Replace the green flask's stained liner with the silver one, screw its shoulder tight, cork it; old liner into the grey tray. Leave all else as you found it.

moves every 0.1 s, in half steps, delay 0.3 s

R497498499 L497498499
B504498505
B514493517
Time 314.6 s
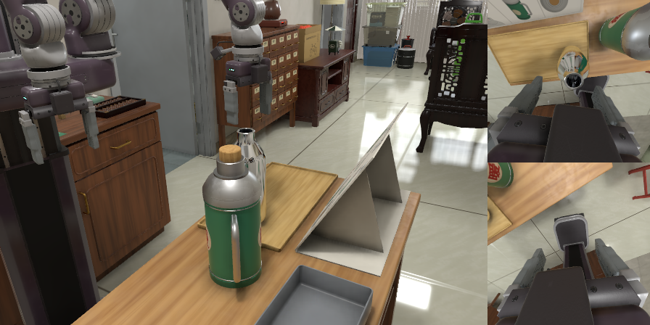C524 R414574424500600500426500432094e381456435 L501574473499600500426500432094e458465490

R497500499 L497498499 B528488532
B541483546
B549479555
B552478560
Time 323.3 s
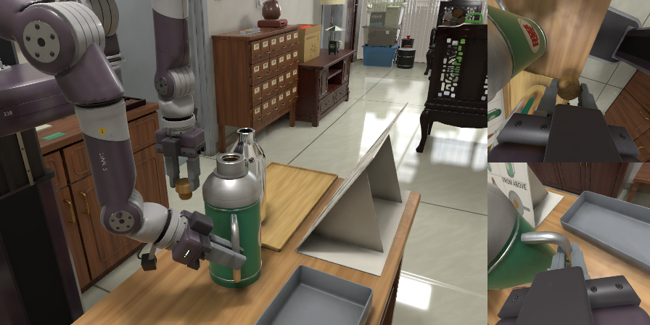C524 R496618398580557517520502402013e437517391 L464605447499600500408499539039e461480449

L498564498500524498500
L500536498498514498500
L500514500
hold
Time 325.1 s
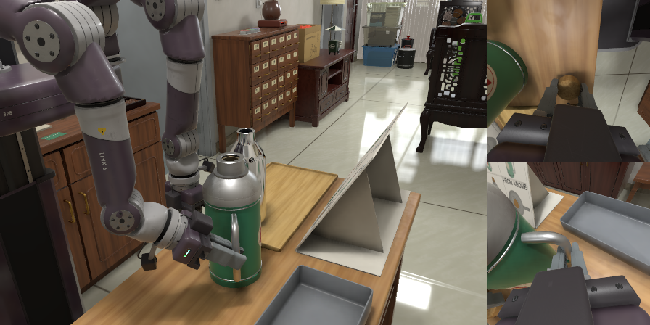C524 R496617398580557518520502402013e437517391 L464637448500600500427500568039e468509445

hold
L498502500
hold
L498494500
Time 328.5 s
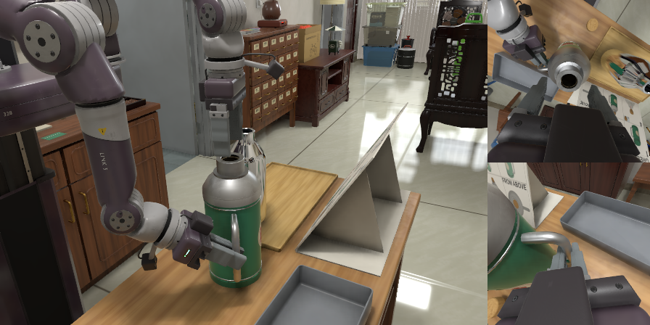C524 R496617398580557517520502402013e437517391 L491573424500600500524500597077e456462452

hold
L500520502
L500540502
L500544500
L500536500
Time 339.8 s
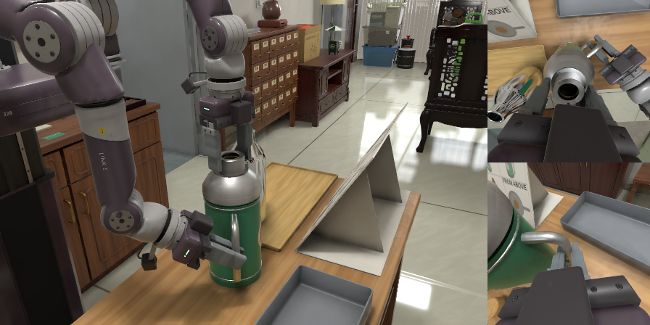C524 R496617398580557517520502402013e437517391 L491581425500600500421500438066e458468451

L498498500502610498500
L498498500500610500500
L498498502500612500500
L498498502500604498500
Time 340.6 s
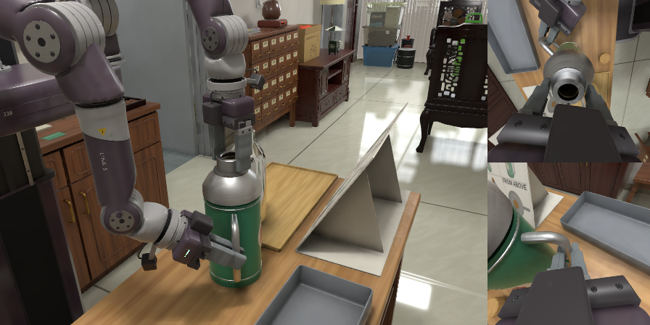C524 R496617398580557517520502402013e437517391 L491581424500600500442500581066e458468451

L498498502500500500500
L498498502500500500460
L498498500500500500460
L496498500500500500460
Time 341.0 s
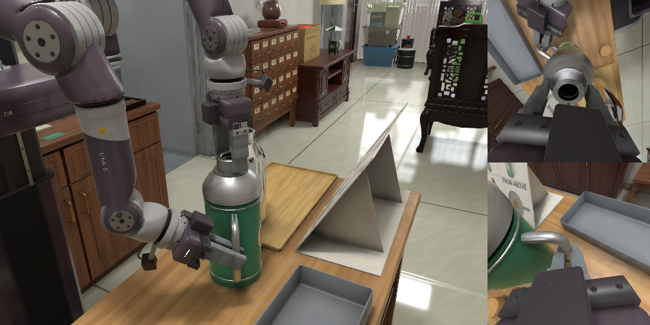C524 R496617398580557517520502402013e437517391 L491581424500600500453500589066e458468451

L496500500500500500490
L496498500500492500490
L498498500500454500490
L498498500500412500500
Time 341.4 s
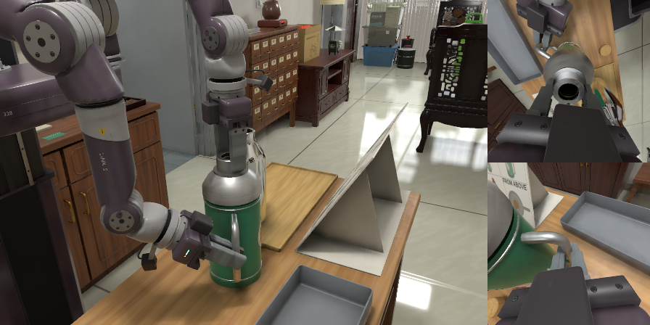C524 R496617398580557517520502402013e437517391 L491581424500600500454500589052e458468451

L498498500500392500500
L498498500498390500500
L498498500498392500500
L498498500498390500500
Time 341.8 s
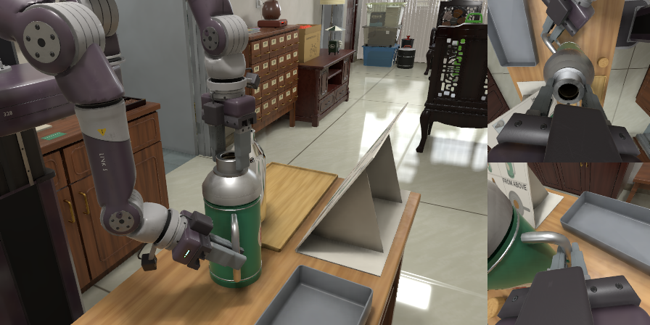C524 R496617398580557517520502402013e437517391 L491581424500600500420500560052e458468451

L498498500500390500500
L498498500500390500500
L498498500500392498500
L498498500500392498500
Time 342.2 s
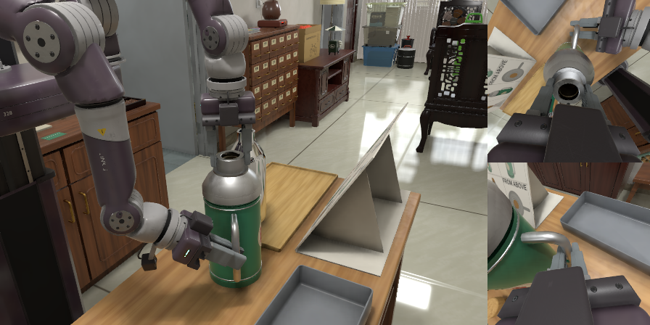C524 R496617398580557517520502402013e437517391 L491581425499600500402499481052e458468451

L500498500500390500500
L500498502500390500500
L498498502500392498500
L498498502500392498500
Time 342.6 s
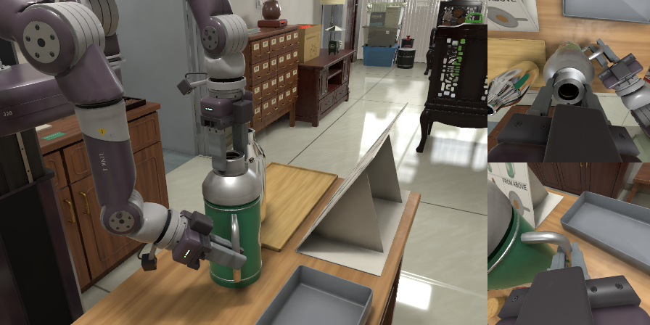C524 R496617398580557517520502402013e437517391 L491581424499600500439500421052e458468451

L498498500500392500500
L500498500500390500500
L498498502500392500500
L498498502498390500500
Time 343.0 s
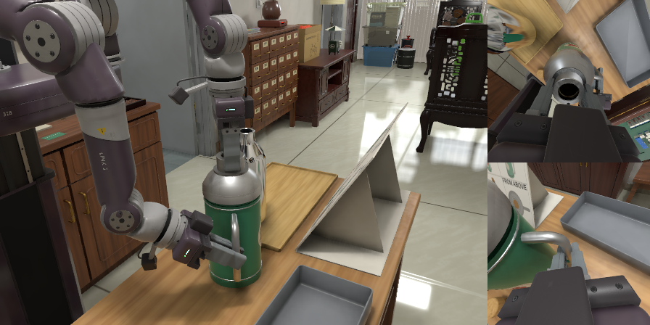C524 R496617398580557517520501402013e437517392 L491581424500600500527500404052e458468451

L498496502498390500500
L498498502500390500500
L498498500500392500500
L498498500500398500500
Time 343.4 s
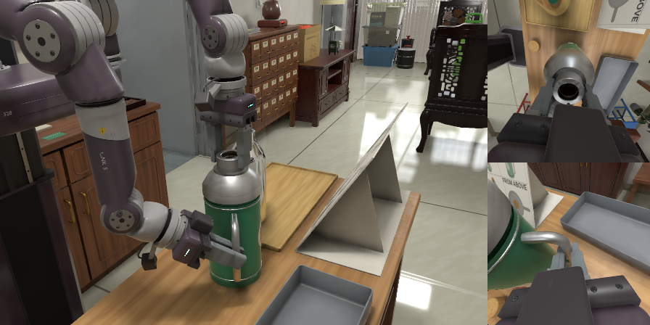C524 R496617398580557517520501402013e437517392 L491581424500600500589500455052e458468451

L498498502500422500500
L498496502500452498500
L498492502500478498500
L498488500
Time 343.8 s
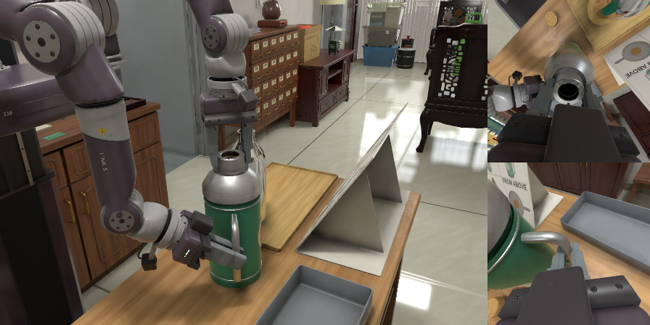C524 R496617398580557517520502402013e437517391 L491581424499600500595501531052e458468451

hold
hold
hold
R498500500496500500530
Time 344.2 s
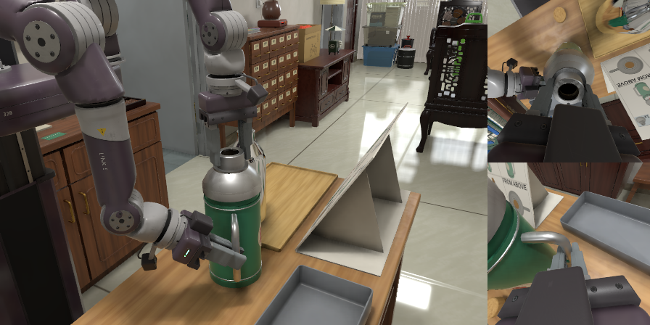C524 R496617398580557517520502402013e437517391 L491579424500600500590500545052e458467451

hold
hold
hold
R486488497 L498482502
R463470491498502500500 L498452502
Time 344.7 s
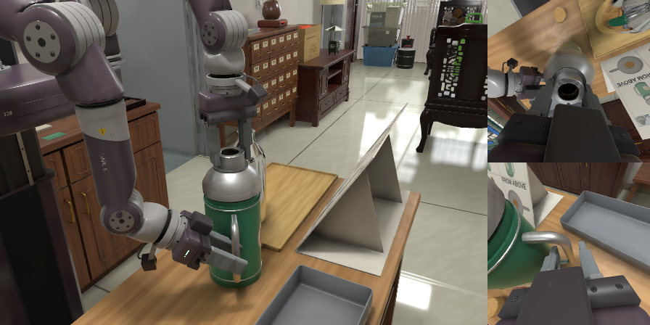C524 R496618398580557517520501402043e437517392 L491580424500600500590500544052e457467451

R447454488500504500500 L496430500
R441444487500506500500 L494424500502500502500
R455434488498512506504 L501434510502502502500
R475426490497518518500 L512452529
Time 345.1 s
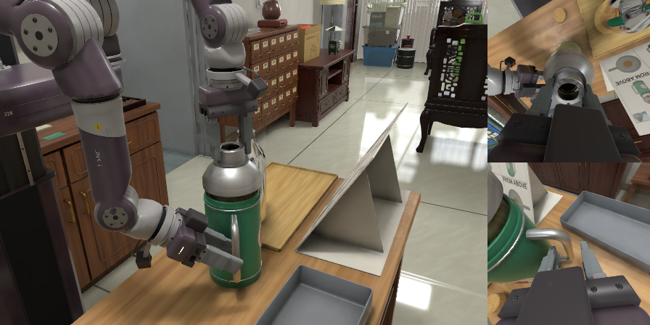C524 R493615397580558516519500402043e436514391 L492575424500600499590500544053e456464453

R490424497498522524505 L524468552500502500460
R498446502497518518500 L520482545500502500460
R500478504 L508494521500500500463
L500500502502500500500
